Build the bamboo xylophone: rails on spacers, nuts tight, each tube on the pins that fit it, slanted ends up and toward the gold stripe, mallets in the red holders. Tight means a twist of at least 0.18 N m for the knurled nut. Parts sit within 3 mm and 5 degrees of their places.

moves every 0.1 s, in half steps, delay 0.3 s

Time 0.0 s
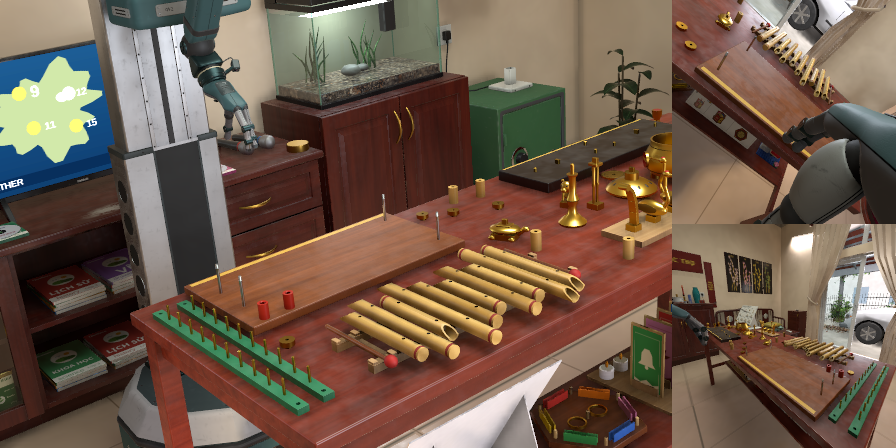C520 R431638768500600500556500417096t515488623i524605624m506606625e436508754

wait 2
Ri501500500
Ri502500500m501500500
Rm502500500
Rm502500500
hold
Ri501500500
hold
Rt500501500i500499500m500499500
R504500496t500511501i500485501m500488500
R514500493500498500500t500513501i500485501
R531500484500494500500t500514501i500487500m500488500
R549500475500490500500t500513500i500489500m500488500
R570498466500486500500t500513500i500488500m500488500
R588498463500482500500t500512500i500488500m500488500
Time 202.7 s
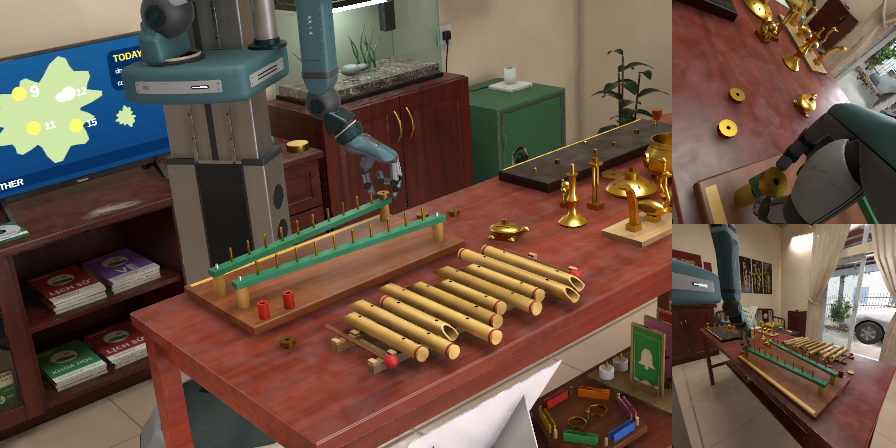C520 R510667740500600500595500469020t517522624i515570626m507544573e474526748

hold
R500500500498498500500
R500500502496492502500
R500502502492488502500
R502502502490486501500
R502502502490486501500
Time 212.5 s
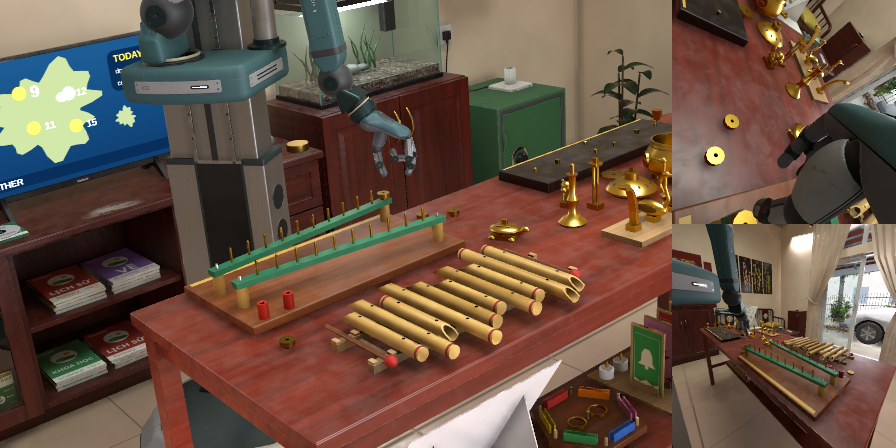C520 R524656743499600494599500483023t515520624i515573625m506544574e471518754

R584548535506498498500
R565572528
R535582518502500498500
R514576509
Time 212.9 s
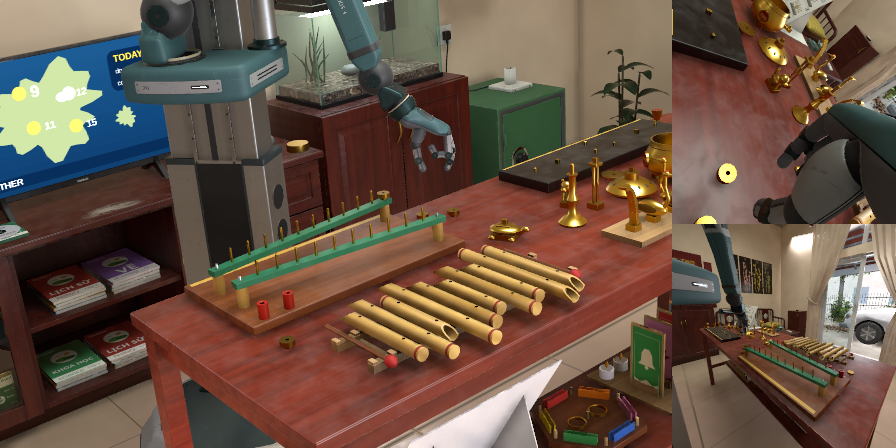C520 R544660750499600499599500484023t515520624i515573625m506544574e478528758

R502556504500500498500
R500534502
R498516500
hold
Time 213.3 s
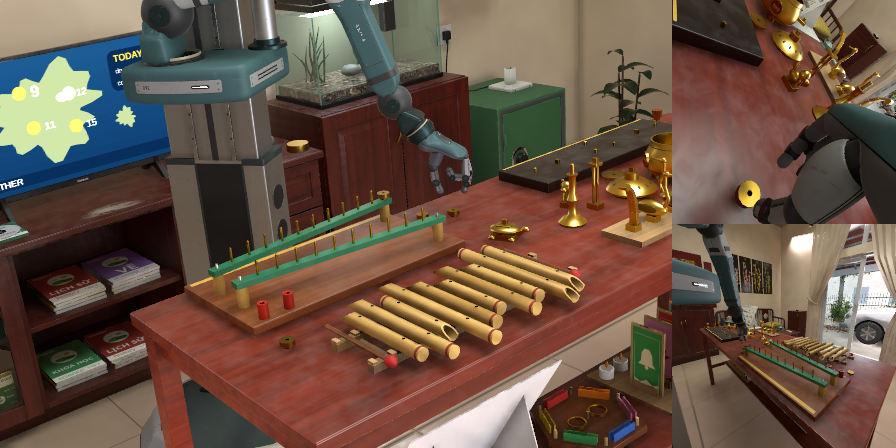C520 R549675753500600500599500485023t515520624i515573625m506544574e483543759

hold
hold
R500508500
R500516500
R500528500
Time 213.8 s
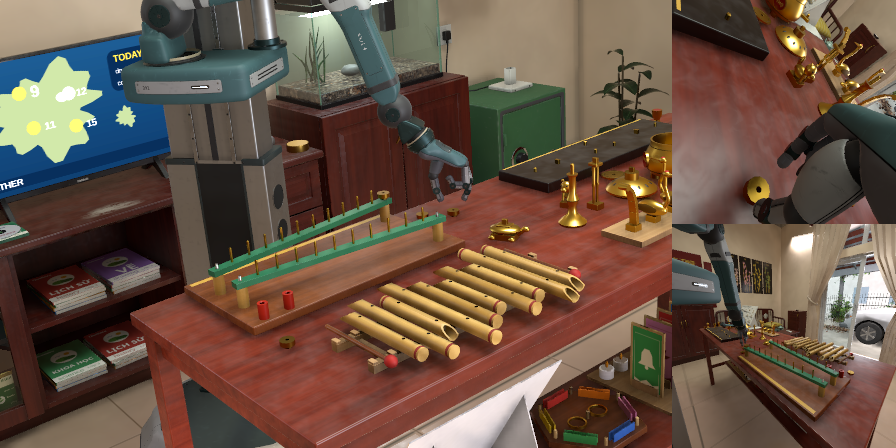C520 R548677753500600500599500485023t515520624i515573625m506544574e483544759

R498534500
R498532500
R500522500
R500512500
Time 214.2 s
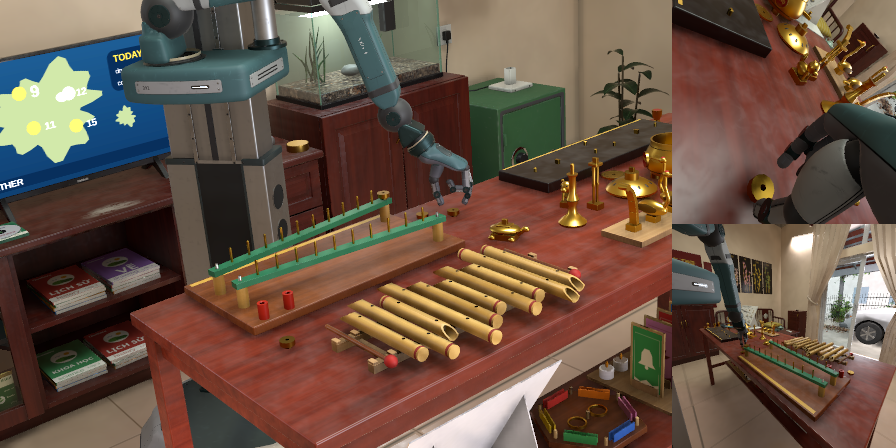C520 R549681753500600500599500485023t515520624i515573625m506544574e484549759

hold
hold
Rt500505500i500496500
hold
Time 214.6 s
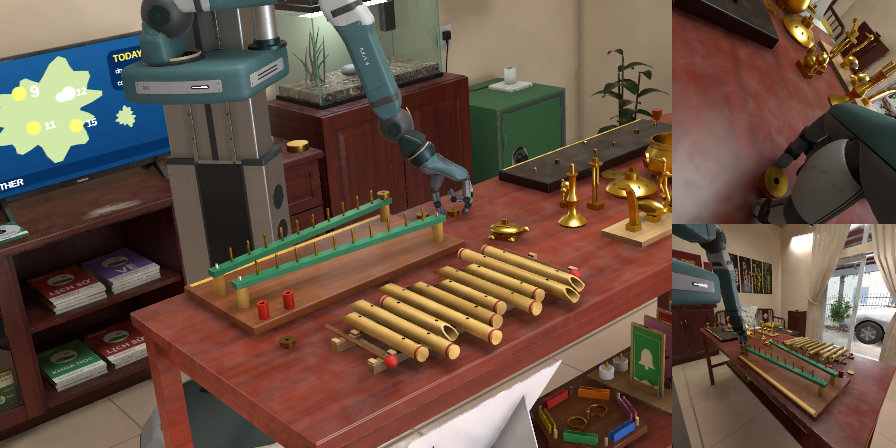C520 R549685753500600500599500485023t515520624i515573625m506544574e485552759

Rt500505500i500496500
Rt500504500i500496500
Rt500504500i500496500
Rt500504500i500496500
Rt500499500i500498500
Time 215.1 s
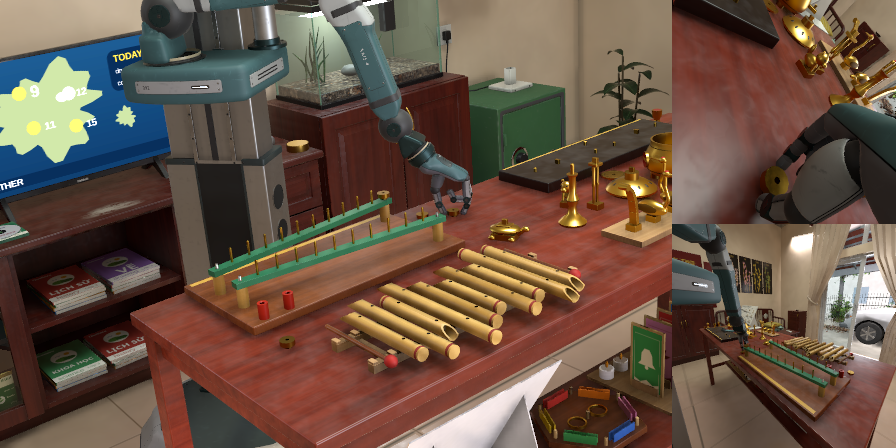C520 R548686753500600500599500485015t515526624i515569625m506544574e485552759

Rt500503499i500496499m500500499
Rt501507498i501493498m500500497
Rt501511497i501491497
Rm500500497
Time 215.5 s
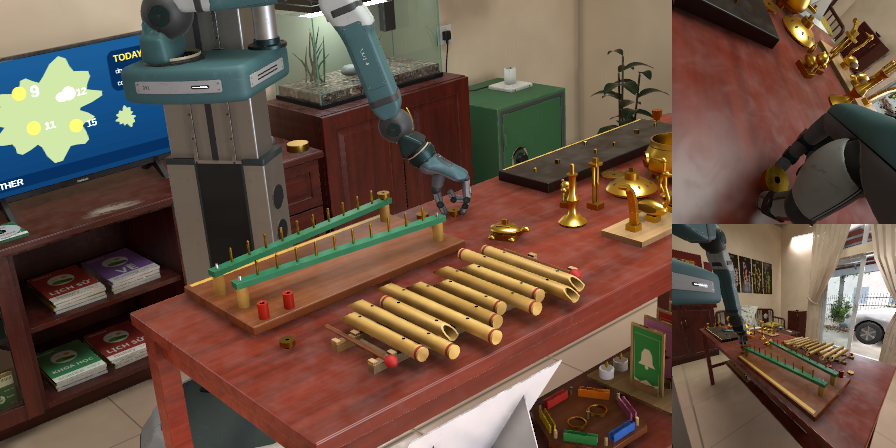C520 R548685753500600500599500485014t515527625i515567626m506544574e485552759

Ri501491498m500500497
Rm500500497
Rm500500497
Rm500500497
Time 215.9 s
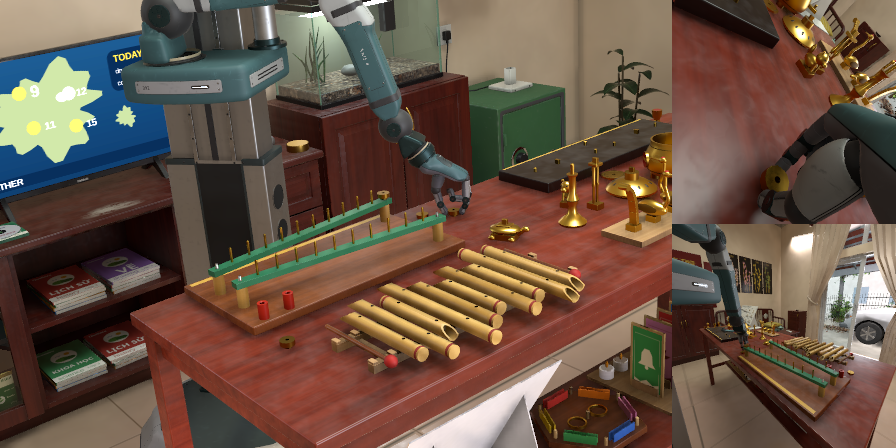C520 R548686753500600500599500485011t515529624i515565625m506544571e485552759

R500498500
R500490500m500500497
R500478500
R500458500m500500497
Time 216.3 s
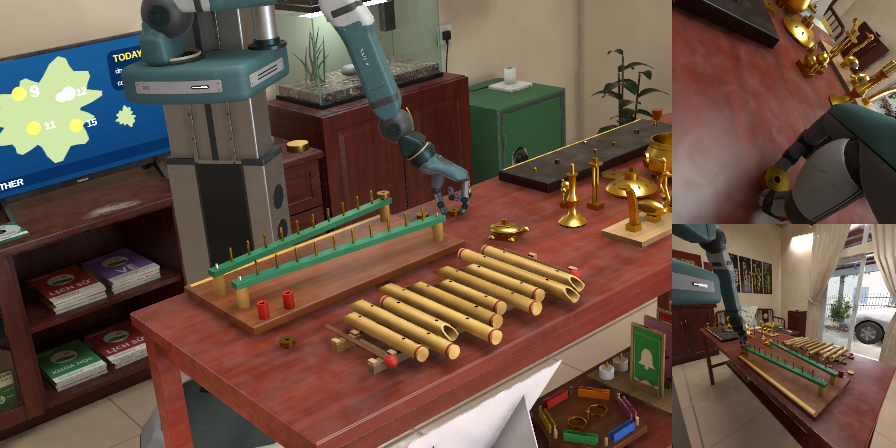C520 R548686753500600500599500485011t515529624i515566625m507544567e485552759

R500438500
R498416496500502500500
R497404490
R496406468500506500500
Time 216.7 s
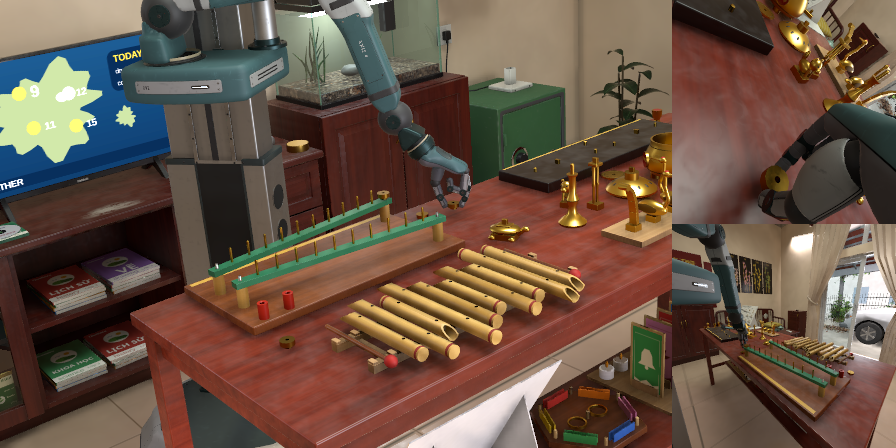C520 R549678753500600500599500485011t515529624i515566625m507544564e483545759

R493418444500512502500
R487444417502516502500
R481470403500520500500
R476490394500520500500
